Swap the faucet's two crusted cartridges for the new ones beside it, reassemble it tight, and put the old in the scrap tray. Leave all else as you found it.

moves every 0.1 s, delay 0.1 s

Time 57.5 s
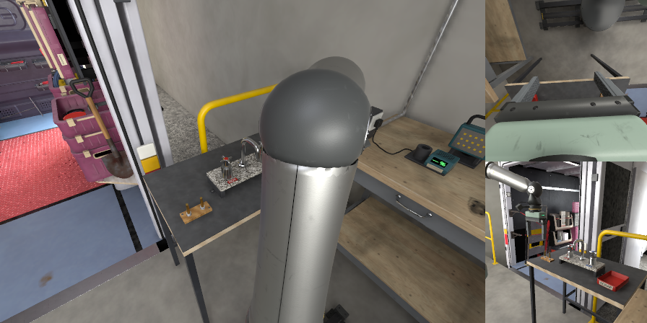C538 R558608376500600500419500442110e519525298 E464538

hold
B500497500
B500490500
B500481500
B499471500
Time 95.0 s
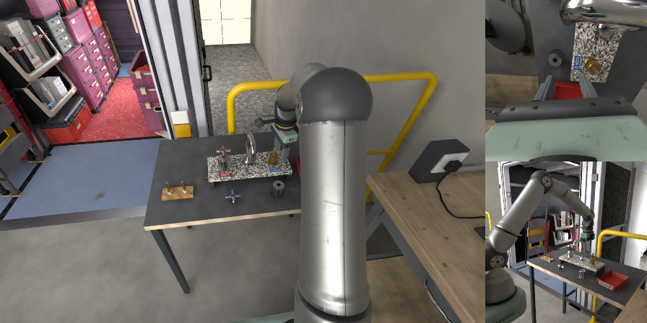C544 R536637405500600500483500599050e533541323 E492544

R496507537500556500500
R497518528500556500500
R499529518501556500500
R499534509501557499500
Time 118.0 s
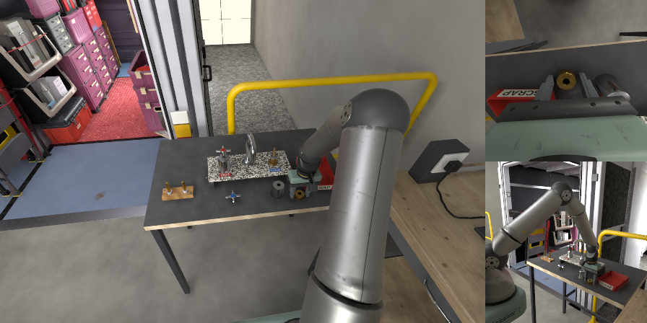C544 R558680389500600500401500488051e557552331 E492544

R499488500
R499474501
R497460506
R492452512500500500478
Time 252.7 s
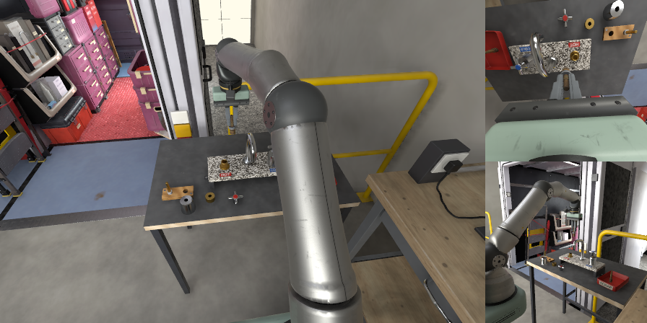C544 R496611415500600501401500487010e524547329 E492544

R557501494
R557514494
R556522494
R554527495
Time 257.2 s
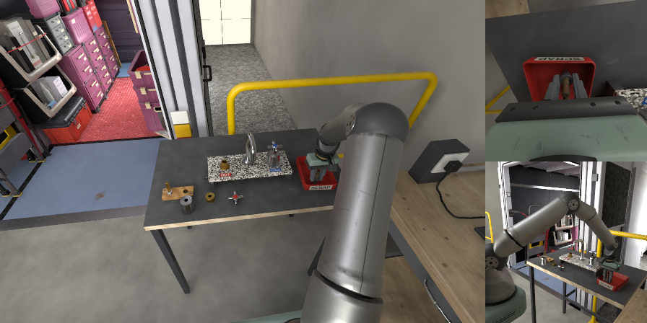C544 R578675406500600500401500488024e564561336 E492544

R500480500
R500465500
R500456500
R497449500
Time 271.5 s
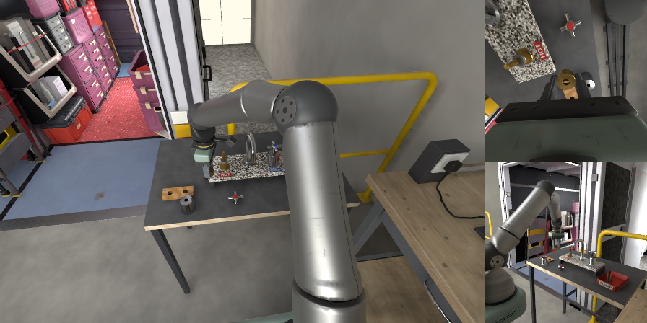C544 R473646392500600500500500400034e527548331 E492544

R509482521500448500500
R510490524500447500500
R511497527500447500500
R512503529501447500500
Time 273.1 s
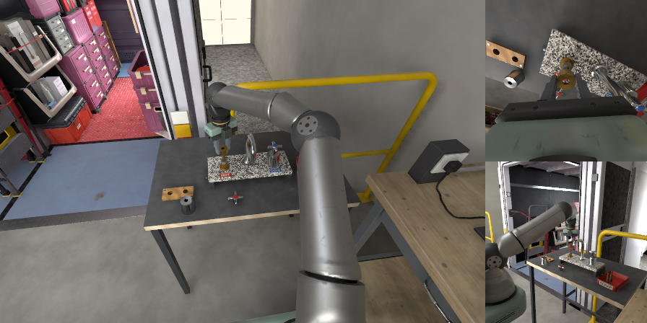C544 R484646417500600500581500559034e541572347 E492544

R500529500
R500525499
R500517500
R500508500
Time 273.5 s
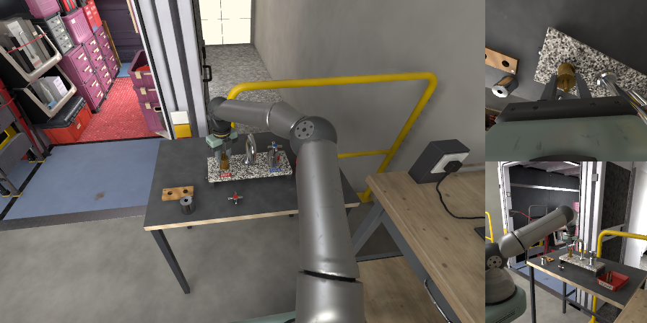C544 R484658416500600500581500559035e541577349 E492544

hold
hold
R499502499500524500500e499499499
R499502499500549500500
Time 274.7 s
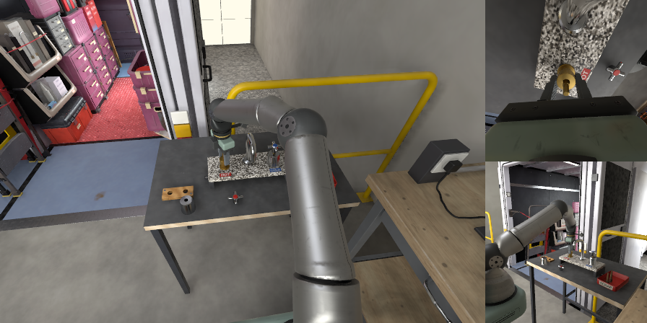C544 R484658417500600500540500408034e533570347 E492544

R498502499500557500500
R498502500500558500500
R498502500500558500500
R498502500500557500500
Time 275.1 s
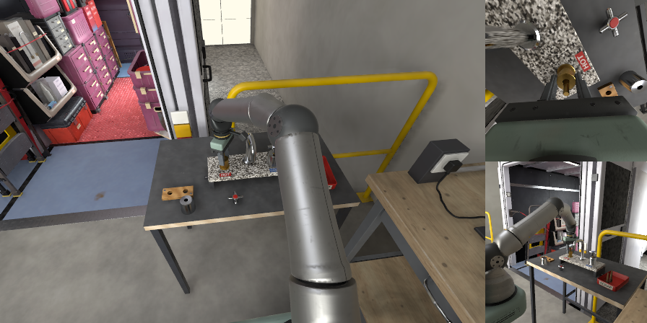C544 R484658417500600500455500411034e527567345 E492544

R499502500500557500500e489495496
R499502500500558500500
R499502500500558500500
R499502501500558500500
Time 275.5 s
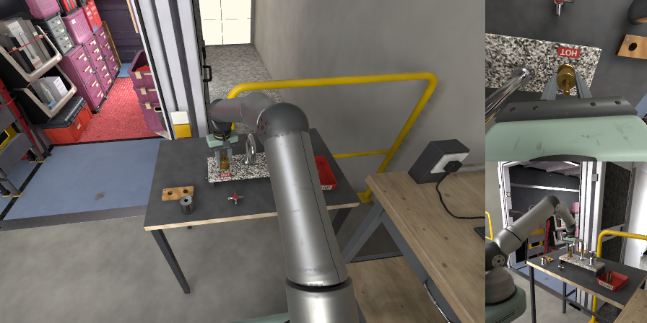C544 R484659416500600500402500478034e522565342 E492544

R499502501500557500500
R499502501500558500500
R500502501500558500500
R500502500500557500500
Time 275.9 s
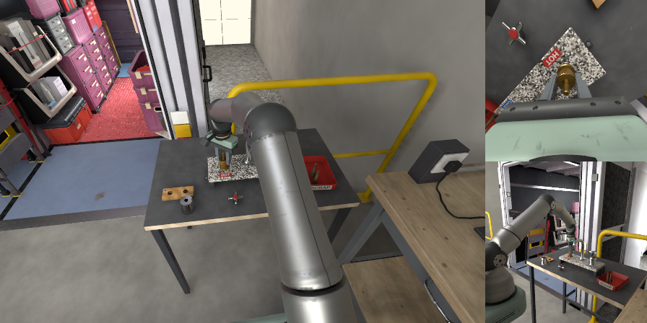C544 R484659417500600500421500561034e515563340 E492544

R500502500500558500500e488500496
R500502500500558500500
R500502500500558500500
R500502500500558500500
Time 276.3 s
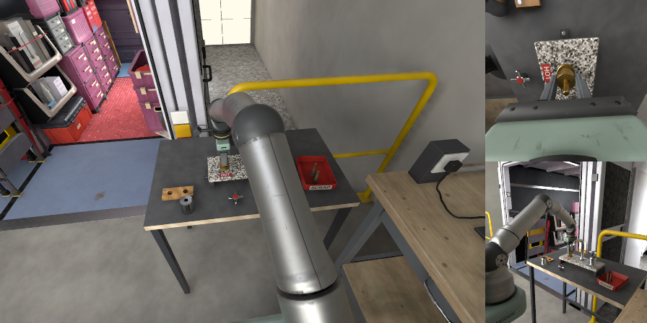C544 R484659417500600500496500600034e510563338 E492544

R500502500500558500500
R500501500500558500500
R500501500500557500500
R500501499500554500500
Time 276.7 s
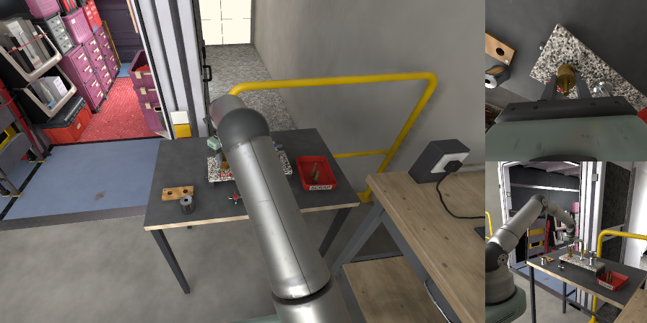C544 R484659417500600500575500566034e503564336 E492544

R500501499500534500500
hold
hold
R500501499500500500500
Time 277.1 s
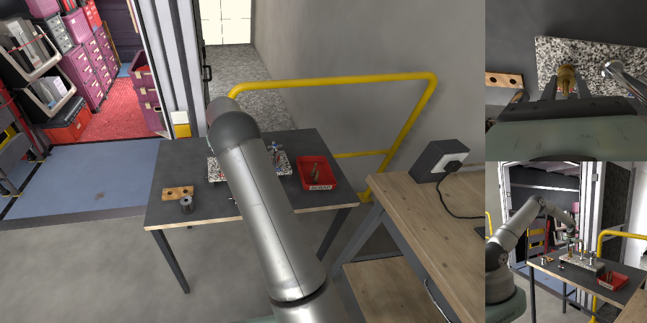C544 R484659417500600500595500531034e499565335 E492544

R500501499500500500510
hold
hold
hold
R500500500500496500500
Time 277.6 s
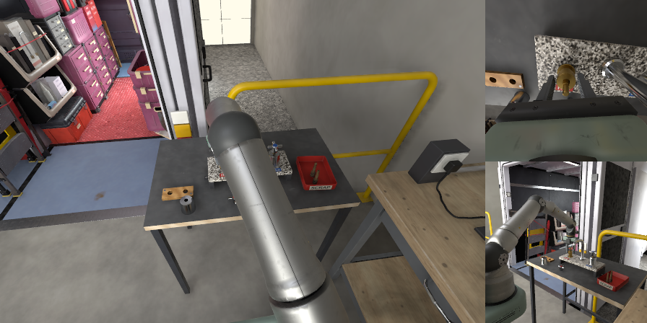C544 R484659416500600500595500531044e499564335 E492544

R500500500500476500500
R500499500500455500500
R500499500500446500500
R500499500500445500500
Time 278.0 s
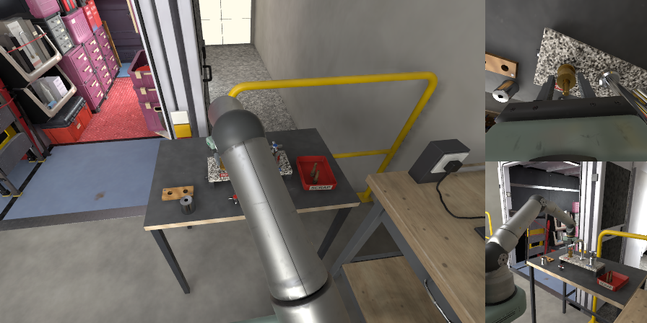C544 R484659416500600500578500563044e501564335 E492544

R500499500500445500500
R500500500500444500500
R500500501500444500500
R500500500500444500500
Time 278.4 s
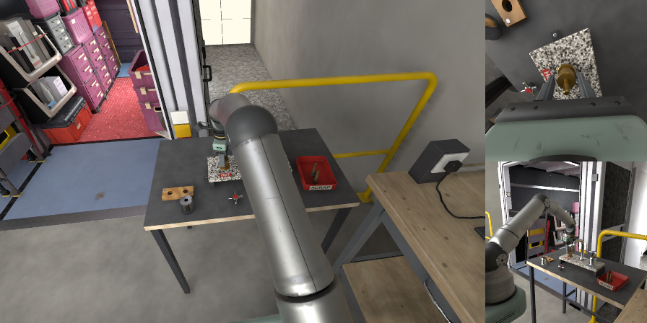C544 R484659416500600500503500600044e507563337 E492544

R500500500500445500500
R500500500500445500500
R500501500500444500500
R500501500500444500500
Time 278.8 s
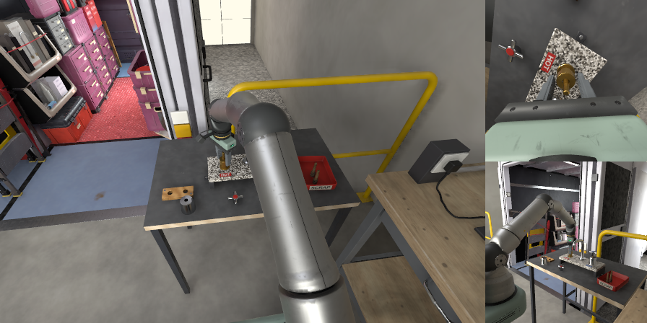C544 R484659417500600500426500568044e513563339 E492544

R500500500500445500500
R500500500500445500500
R500500500500444499500e516505506
R500500500500444499500
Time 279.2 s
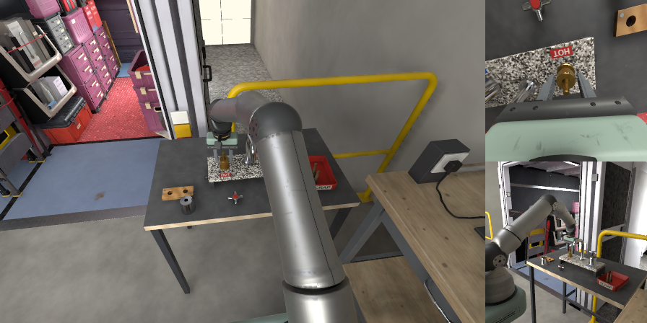C544 R484659417499600500401499489044e519564341 E492544

R500500500500445500500
R500500500500445500500
R500500500500444500500
R500500500500444500500
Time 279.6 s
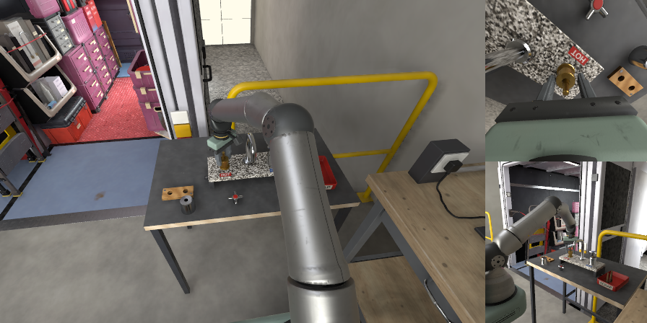C544 R484659417500600500444500417044e525566343 E492544

R500501500500445500500
R500500500500445500500
R500500500500445500500
R500500500500444500500
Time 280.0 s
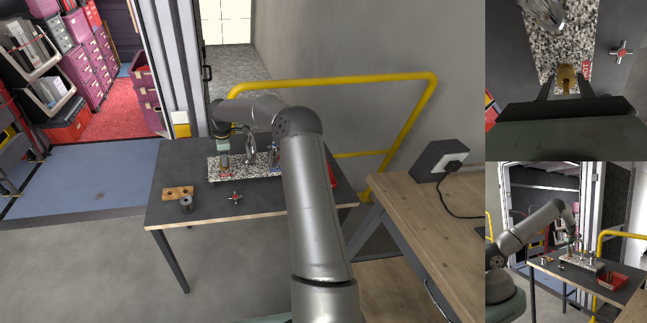C544 R484659417500600500526500403044e531568345 E492544

R499500500500444500500e512509505
R500500500500445500500
R500501500500445500500
R500500500501444500500
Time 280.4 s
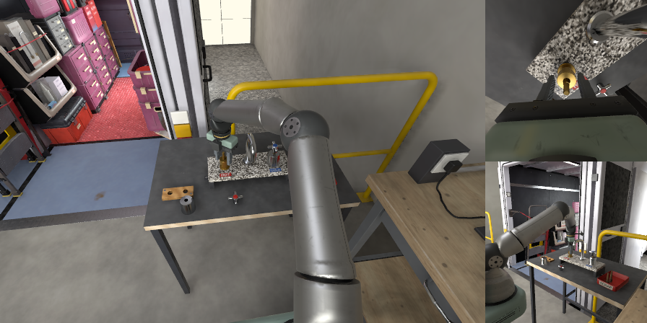C544 R484659417500600500590500457044e536572348 E492544

R500500500501444500500
R500500500500447500500e510511504
R499501500500460500500
R500500500500476500460
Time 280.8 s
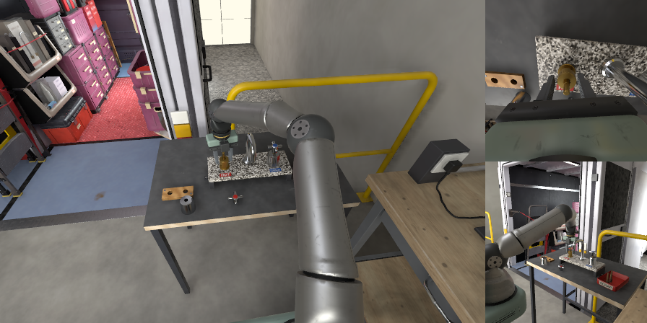C544 R484659417500600500592500539044e540576349 E492544

R500500499500488500460
R500501500500496500460
R499501499500500500490
R499501499500505500490
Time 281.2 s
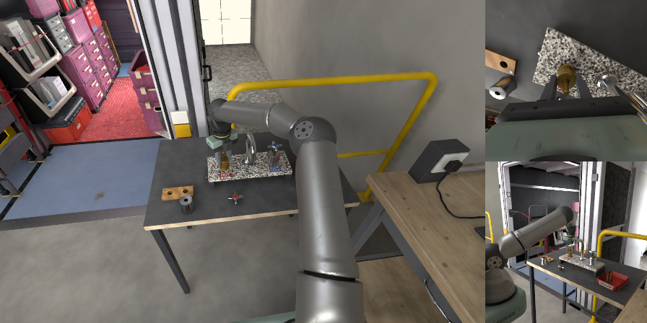C544 R484658417500600500580500560035e541577350 E492544

R499501499499525500490
R499502499499546500500
R499502499500556500500
R499502499500558500500e493493497
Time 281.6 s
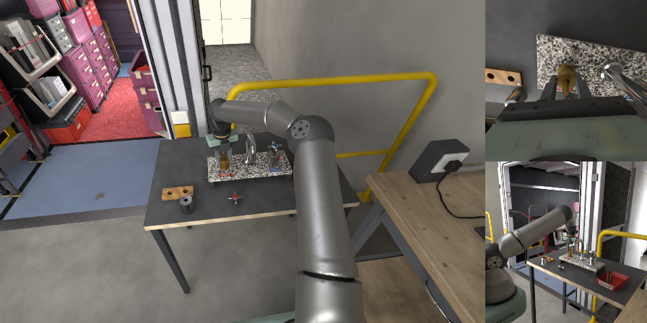C544 R484659417500600500593500537035e539575349 E492544

R499502499500558501500
R499502499500558501500
R499502499500557501500
R498502499500558501500
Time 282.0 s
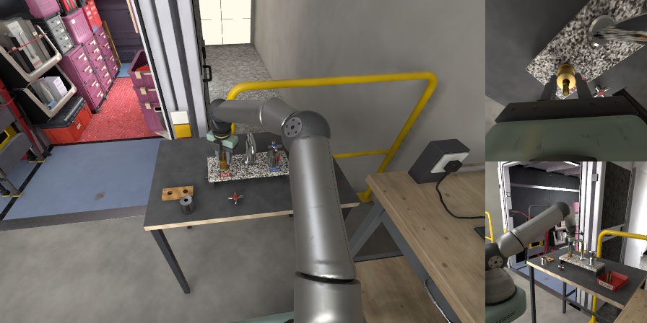C544 R485659417500600500582500443035e535572347 E492544

R498502499500558501500
R498502499500558501500
R498502500500558500500
R498502500500557500500
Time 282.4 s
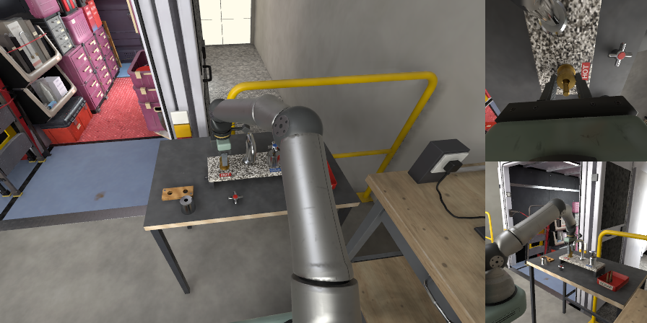C544 R484659417500600500508500400035e529568345 E492544

R498502500500557500500
R498502500500558501500e489496496
R498502500500558501500
R499502500500558500500
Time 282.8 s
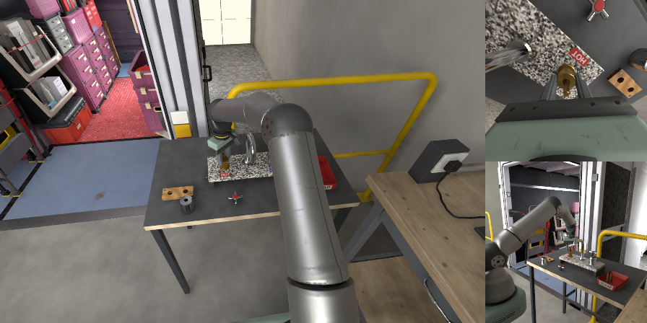C544 R484659417500600500429500430035e524565343 E492544

R499502500500558500500
R499502501500558500500
R499502501500558500500
R499502501500558500500
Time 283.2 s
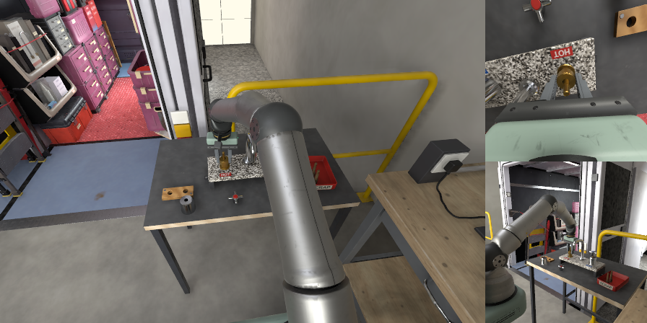C544 R484659417500600500401500510035e517564341 E492544

R499502501500558500500e488499496
R500502501500558500500
R500502500500558500500
R500502500500558500500
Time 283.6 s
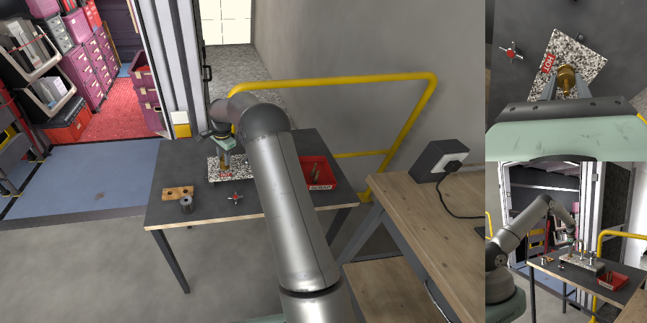C544 R484659417500600500445500583035e512563339 E492544

R500502500500558500500
R500502500500558500500
R500502500500558499500
R500502500500558499500
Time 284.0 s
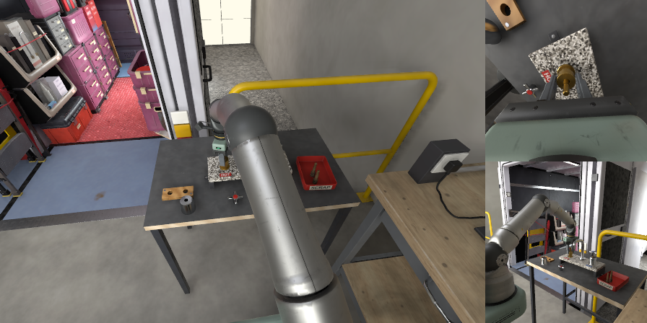C544 R484659417499600500529500596035e505563337 E492544

R500502500500558500500
R500502499500554500500
R500502499500533500500
R500502499500512500500
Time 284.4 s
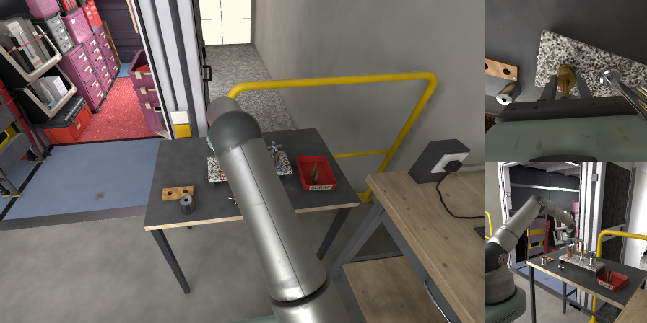C544 R484659417500600500587500549035e499565335 E492544

hold
hold
R500502499500500500510
R500502499500500500509
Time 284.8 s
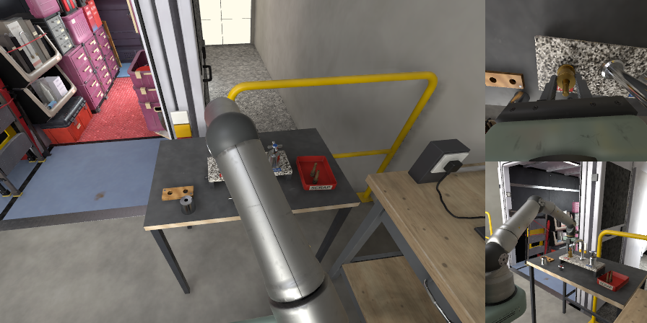C544 R484659417500600500595500532035e498565334 E492544

hold
hold
R500499500500496500500
R500499500500477500500
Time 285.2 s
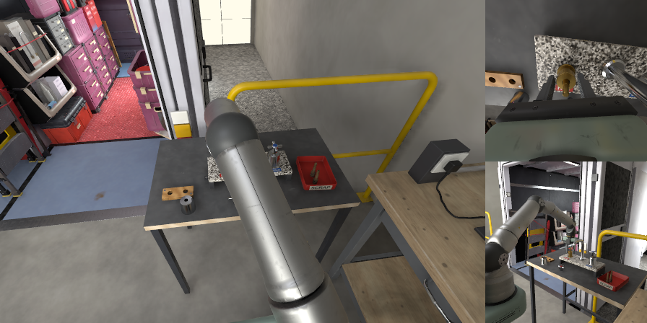C544 R484660416500600500595500532044e498565334 E492544

R500499500500455500500e514496505
R500499501500446500500
R500499501500445500500
R500500500500445500500
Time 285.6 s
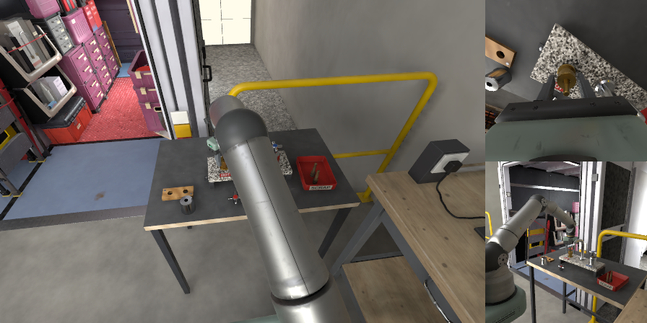C544 R484659417500600500562500578044e502564336 E492544

R500500500500444500500
R500500500500444500500
R500500500500445500500
R500500500500445500500
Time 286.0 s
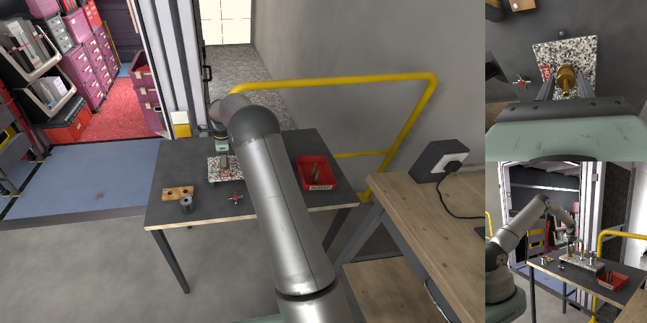C544 R484659417500600500482500598044e508563338 E492544

R500500500500444500500
R500500500500444500500e517502506
R500500500500445500500
R500500500500445500500
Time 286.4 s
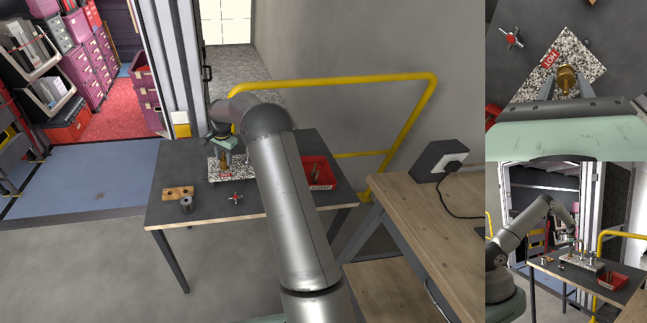C544 R484659417500600500413500550044e515563340 E492544

R500500500500444500500
R500501500500445500500
R500501500500445500500
R500500499500444499500
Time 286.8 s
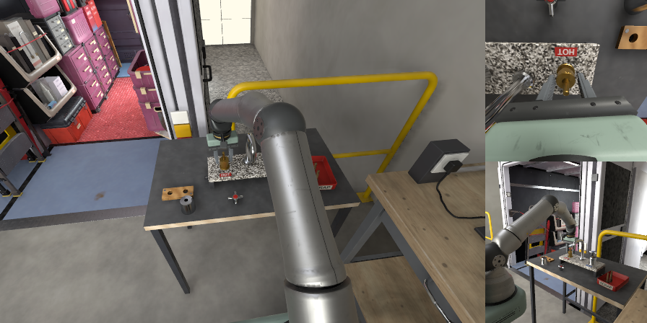C544 R484659417500600500405500468044e521564342 E492544

R500500500500444499500
R500500500500445500500
R500500500500445500500e516507506
R500500500500444500500
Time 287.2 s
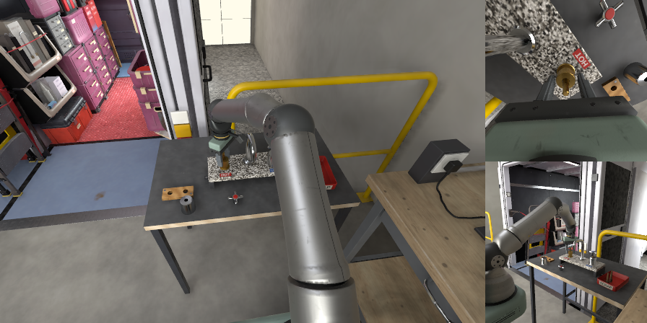C544 R484659417500600500453500412044e526566344 E492544

R500501500500444500500
R500501500500445500500
R500500500500445500500
R500500500500444500500
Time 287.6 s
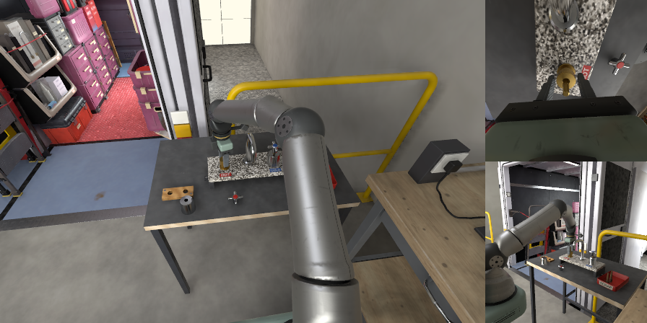C544 R484659417500600500546500411044e532570346 E492544

R500500499500444500500
R500500500500445500500
R500500500500445500500
R500501500500444500500e511511505
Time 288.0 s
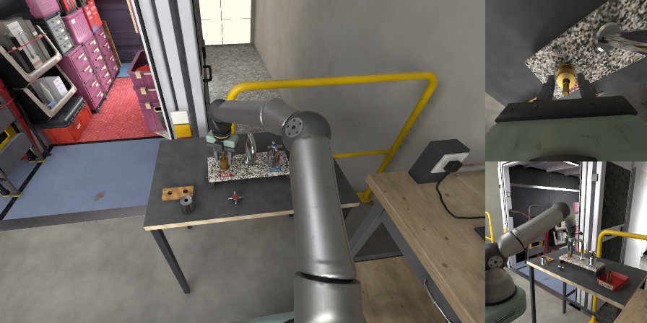C544 R484659417500600500597500477044e537573348 E492544

R500500500500447500500
R500500500500460500500
R499500500500475500460
R499500500500488500460
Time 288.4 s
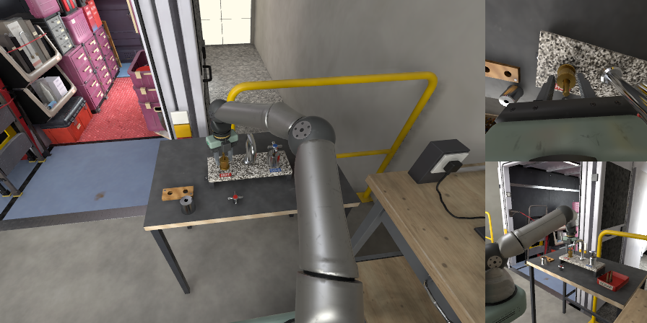C544 R484659417500600500586500550044e540577350 E492544

R500500500500497500461
hold
R499500499500504500500
R499501499500524500500
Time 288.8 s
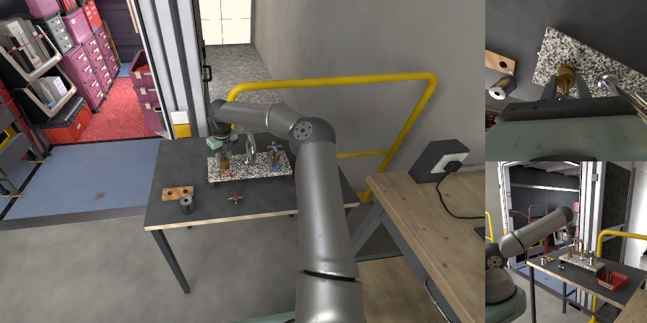C544 R484659417500600500581500559035e541578350 E492544

R499501499500546500500
R499501499500556500500e493493497
R499501499500557500500
R499501499500557500500
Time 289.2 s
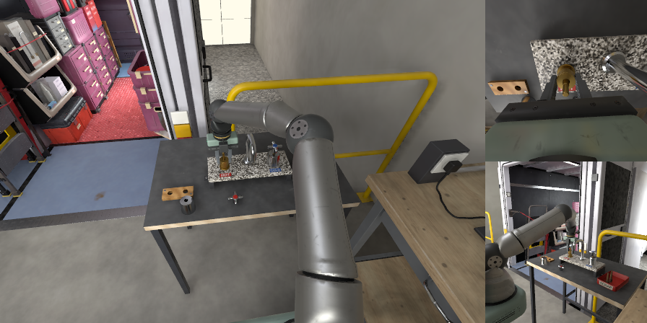C544 R484659417500600500599500517035e538575349 E492544

R499501499500557500500
R499501499500558500500
R499501499500558500500
R499501500500557500500
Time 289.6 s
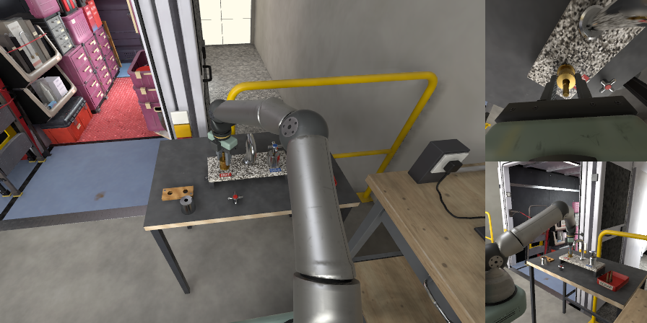C544 R484659417500600500576500435035e534571347 E492544

R499501500500557501500
R499501500500557500500e490494495
R499502500500557500500
R499502500500557500500
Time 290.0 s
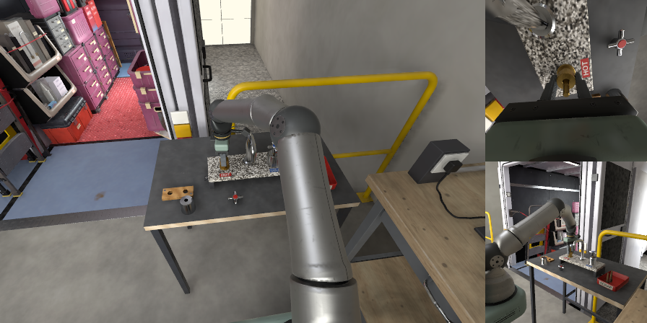C544 R484659417500600500488500401035e528568345 E492544

R499502500500557500500
R499502500500556500500
R499502500500557500500
R499502500500557500500
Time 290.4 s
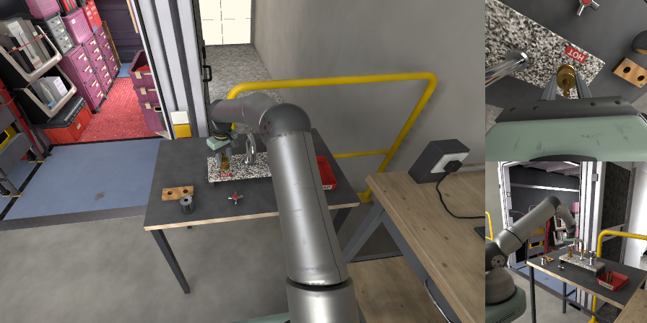C544 R484659417500600500417500445035e522565343 E492544

R499502500500557500500
R499502500500556500500e489498496
R499502500500556500500
R499502500500557500500
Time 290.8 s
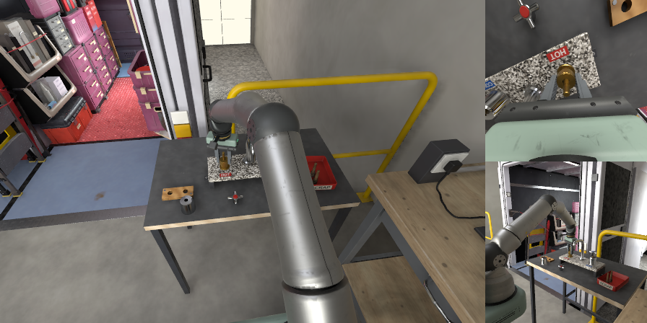C544 R484660417500600500404500528034e517564341 E492544

R500502500500557500500
R500502500500557500500
R500502500500557500500
R500502500500557500500
